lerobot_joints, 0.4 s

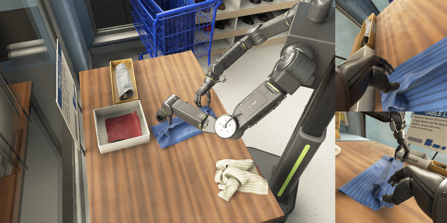R joints 43 23 -84 80 85 -24 -7, 421 76 842, -30 41 -86, 64 76 14, 30, tips 13 18 104, 18 61 106, 3 60 105, -11 61 102, -23 63 92. L joints 31 35 -39 73 -128 56 166, 554 256 841, -15 9 -99, -85 50 17, 28, tips 13 -19 104, 17 -60 105, 4 -60 105, -11 -60 102, -23 -62 92. Torso joints 842. Base. Camera 133 1060 1906, 31 -60 -74, -90 -43 -3
{"right_j1.pos": 43.0, "right_j2.pos": 23.0, "right_j3.pos": -84.1, "right_j4.pos": 80.2, "right_j5.pos": 84.8, "right_j6.pos": -23.7, "right_j7.pos": -6.7, "right_grip.pos": 38, "right_thumb_x.pos": 12.7, "right_thumb_y.pos": 17.7, "right_thumb_z.pos": 104.4, "right_index_x.pos": 17.8, "right_index_y.pos": 60.7, "right_index_z.pos": 105.6, "right_middle_x.pos": 3.1, "right_middle_y.pos": 60.4, "right_middle_z.pos": 105.4, "right_ring_x.pos": -10.6, "right_ring_y.pos": 61.2, "right_ring_z.pos": 101.9, "right_little_x.pos": -23.4, "right_little_y.pos": 63.0, "right_little_z.pos": 91.9, "left_j1.pos": 30.9, "left_j2.pos": 35.5, "left_j3.pos": -39.4, "left_j4.pos": 73.0, "left_j5.pos": -128.1, "left_j6.pos": 55.9, "left_j7.pos": 166.5, "left_grip.pos": 35, "left_thumb_x.pos": 13.1, "left_thumb_y.pos": -19.2, "left_thumb_z.pos": 104.2, "left_index_x.pos": 17.4, "left_index_y.pos": -60.1, "left_index_z.pos": 105.0, "left_middle_x.pos": 3.6, "left_middle_y.pos": -60.0, "left_middle_z.pos": 105.5, "left_ring_x.pos": -10.5, "left_ring_y.pos": -60.1, "left_ring_z.pos": 102.2, "left_little_x.pos": -23.4, "left_little_y.pos": -61.9, "left_little_z.pos": 92.1, "t1.pos": 841.7, "forward.pos": 0.0, "left.pos": 0.0, "turn_left.pos": 0.0}

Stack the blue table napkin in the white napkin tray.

{"right_j1.pos": 45.7, "right_j2.pos": 25.1, "right_j3.pos": -84.3, "right_j4.pos": 83.5, "right_j5.pos": 80.3, "right_j6.pos": -25.1, "right_j7.pos": -0.9, "right_grip.pos": 38, "right_thumb_x.pos": 12.8, "right_thumb_y.pos": 18.1, "right_thumb_z.pos": 104.6, "right_index_x.pos": 17.8, "right_index_y.pos": 60.5, "right_index_z.pos": 105.5, "right_middle_x.pos": 3.5, "right_middle_y.pos": 60.2, "right_middle_z.pos": 105.5, "right_ring_x.pos": -10.6, "right_ring_y.pos": 61.5, "right_ring_z.pos": 101.8, "right_little_x.pos": -22.9, "right_little_y.pos": 62.3, "right_little_z.pos": 91.4, "left_j1.pos": 30.8, "left_j2.pos": 35.5, "left_j3.pos": -38.4, "left_j4.pos": 76.5, "left_j5.pos": -130.6, "left_j6.pos": 55.8, "left_j7.pos": 171.1, "left_grip.pos": 35, "left_thumb_x.pos": 12.9, "left_thumb_y.pos": -18.7, "left_thumb_z.pos": 104.4, "left_index_x.pos": 18.0, "left_index_y.pos": -60.9, "left_index_z.pos": 105.7, "left_middle_x.pos": 3.5, "left_middle_y.pos": -60.2, "left_middle_z.pos": 105.1, "left_ring_x.pos": -10.2, "left_ring_y.pos": -60.4, "left_ring_z.pos": 102.1, "left_little_x.pos": -23.3, "left_little_y.pos": -62.1, "left_little_z.pos": 92.1, "t1.pos": 841.8, "forward.pos": 0.0, "left.pos": 0.0, "turn_left.pos": 0.0}
